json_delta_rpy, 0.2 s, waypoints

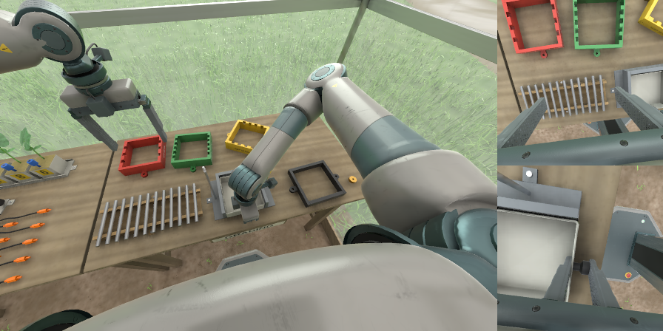R 327 -61 28, 0 0 -100, -100 0 0, 30. L 528 210 299, 0 0 -100, 0 -100 0, 128. Base. Camera 126 -17 657, 55 -14 -82, -25 -97 0

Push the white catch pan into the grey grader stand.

{"right": {"position": {"x": 5.4, "y": 0.5, "z": -0.2}, "rotation": {"roll": 0.0, "pitch": -0.3, "yaw": 0.0}, "grip": 0.16}, "left": {"position": {"x": -0.1, "y": 0.2, "z": -0.1}}, "base": {"forward": 0.0, "left": -0.1, "turn_left": 0.0}}
